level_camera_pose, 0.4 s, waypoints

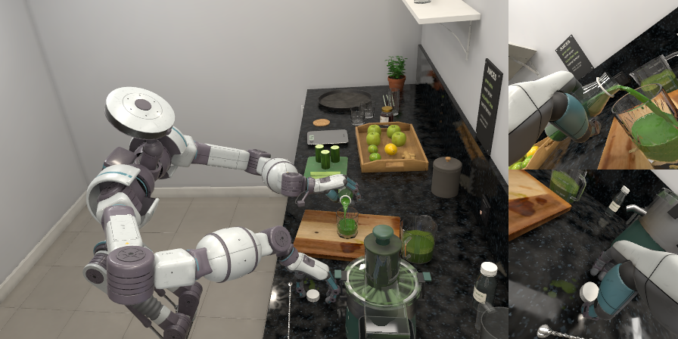R 82 1071 1092, 0 100 0, 97 0 -25, 64, tips 21 16 153, 30 100 154, 6 100 154. L 282 982 1483, 69 73 0, -73 69 2, 5, tips 21 -41 152, 29 -72 153, 6 -62 153. Camera 1091, -5 48 88, 99 11 0
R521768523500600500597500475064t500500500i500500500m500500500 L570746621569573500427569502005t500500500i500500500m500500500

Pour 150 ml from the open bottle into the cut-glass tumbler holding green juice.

R520768523500600500597500476064t500499500i500500501 L571745621569572503428569505000t502489497i501504499
